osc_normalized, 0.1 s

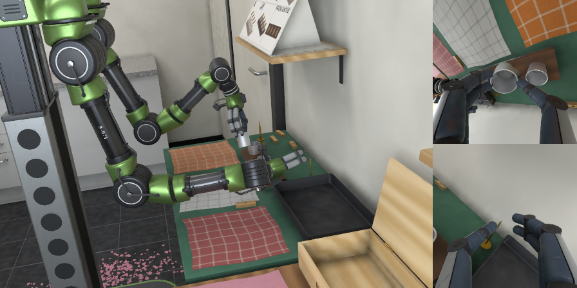R 672 -157 103, 90 44 -1, 35 -71 61, 26, tips 0 -22 145, 12 21 147, -12 21 147. L 543 86 129, 5 -45 -89, 53 77 -36, 39, tips 0 28 145, 12 -27 146, -12 -28 146. Base. Camera 260 -1405 695, 12 92 -37, 98 -16 -10

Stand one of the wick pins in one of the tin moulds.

[0.000, 0.000, 0.000, 0.000, 0.000, 0.000, 0.59, 0.000, 0.000, 0.000, 0.000, 0.000, 0.000, 0.000, 0.000, 0.000, 0.029, -0.028, -0.005, 0.079, -0.011, -0.080, 0.62, 0.000, 0.000, 0.000, 0.000, 0.000, 0.000, 0.000, 0.000, 0.000, 0.000, 0.000, 0.000]
